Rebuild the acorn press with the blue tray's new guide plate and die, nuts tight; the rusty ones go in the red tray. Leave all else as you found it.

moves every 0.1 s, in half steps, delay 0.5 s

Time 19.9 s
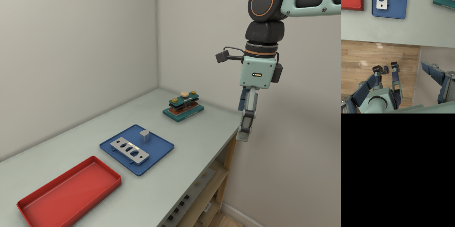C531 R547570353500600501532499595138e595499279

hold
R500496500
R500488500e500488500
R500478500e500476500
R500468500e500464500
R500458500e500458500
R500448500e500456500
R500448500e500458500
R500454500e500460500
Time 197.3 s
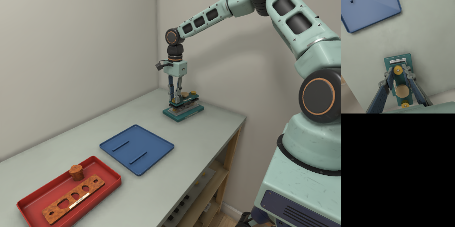C531 R504601455500600500429500570027e570495409

R500500500502582500500
R500500500502598500500
R500500500502600498500
R500498498502600498500e481486485
R500498498502600498500
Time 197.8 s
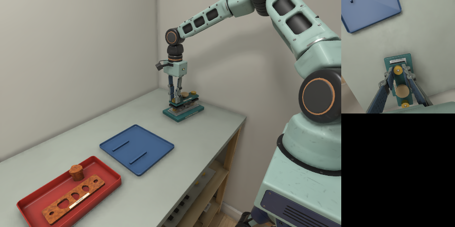C531 R504601455500600500428500570026e570495409

R500498498500600500500
R500498498500600500500
R500498498500598498500
R500498498500600498500
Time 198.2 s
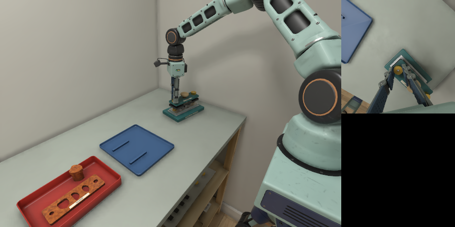C531 R504601455500600500488500599026e566491406

R500498498500600498500
R500498496500592498500
R500494496500560498500e488492491
R500490496500522498500
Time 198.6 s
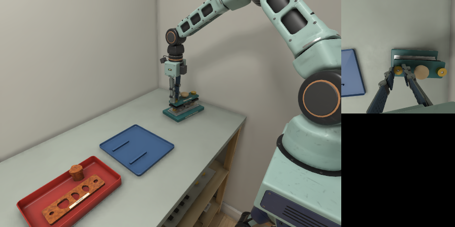C531 R504601455499600500559501581026e561488403

hold
hold
hold
hold
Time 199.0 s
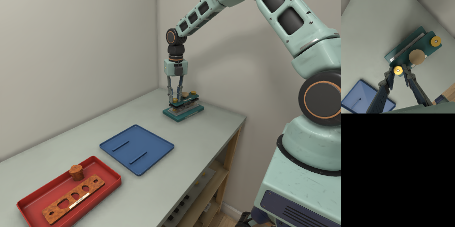C531 R504601455499600500598501522026e556486400

hold
R500490498500502500513
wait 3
R500502502
hold
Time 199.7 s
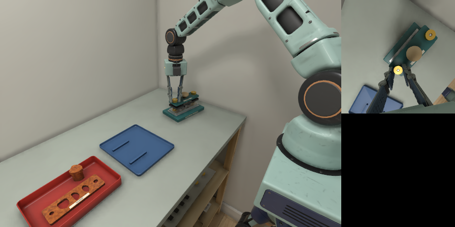C531 R504601455500600500599500513026e556486399

hold
hold
R500486500
R502470502
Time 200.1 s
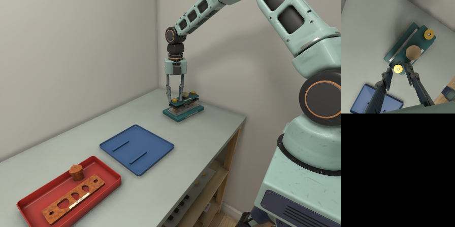C531 R504600454500600500599500512040e556485399

R515458515500502500500
R532458530500504500500
R554472547500506500500
R569488558500508500500
R575498564500510500500
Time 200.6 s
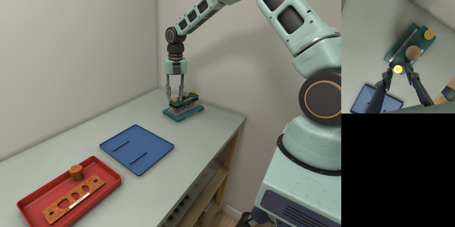C531 R504599455500600500599500512040e556485399

R571500566500510500500
R561510555500508500500
R550522543500506500500
R527528523
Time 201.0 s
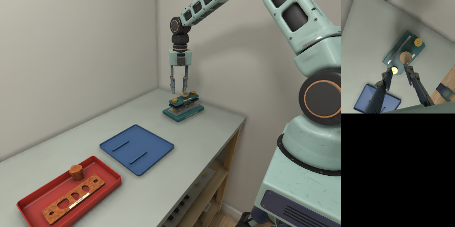C531 R511591461500600500600500509040e560483398

R508526508
R500516502
hold
hold
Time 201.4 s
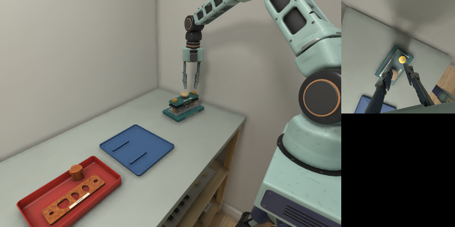C531 R526591474500600500600500502040e566487404

R500500498
hold
hold
R500500500500496500500
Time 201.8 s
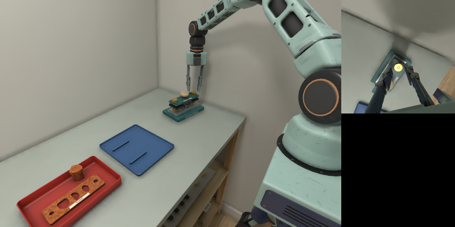C531 R529596477500600500600500501040e567491406

R500500500500490500500e508504504
R500502500500480500500
R500504502500474500500
R500504500500470500500
